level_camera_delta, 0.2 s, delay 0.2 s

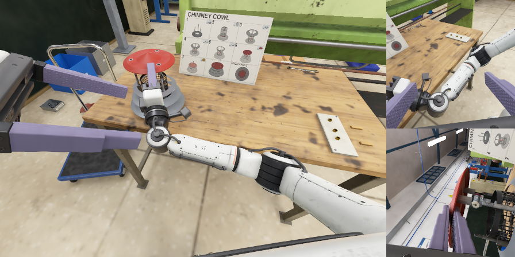R -140 268 491, -20 -27 94, -6 96 27, 7. L -114 178 188, 79 52 31, 41 -8 -91, 128. Base. Camera 476, 0 76 65, 100 0 0

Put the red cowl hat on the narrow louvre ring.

R502514500501500500494 L500500500 B500500500
